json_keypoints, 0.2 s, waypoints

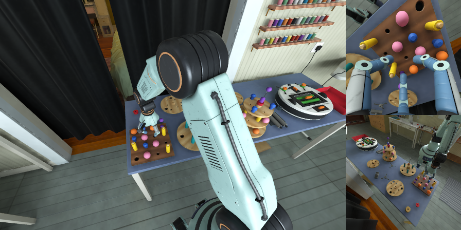R 481 43 127, -1 0 -100, 98 19 -1, 49, tips 0 -32 146, 28 16 146, -28 16 146. Base. Camera 41 170 745, 58 -34 -74, -51 -86 0
{"arm": {"points": [482.1, 43.5, 246.9, 447.3, 37.0, 127.2, 514.7, 49.8, 126.6], "thumb": [0.0, -32.4, 146.5], "index": [27.8, 16.4, 146.2], "middle": [-27.8, 16.3, 146.4]}, "base": [0.0, 0.0, 0.000]}

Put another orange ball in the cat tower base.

{"arm": {"points": [563.5, 96.1, 238.6, 530.7, 87.6, 118.4, 597.0, 105.1, 118.7], "thumb": [0.0, -32.0, 146.4], "index": [27.0, 15.6, 146.1], "middle": [-26.5, 15.2, 146.3]}, "base": [-0.2, 0.3, 0.000]}
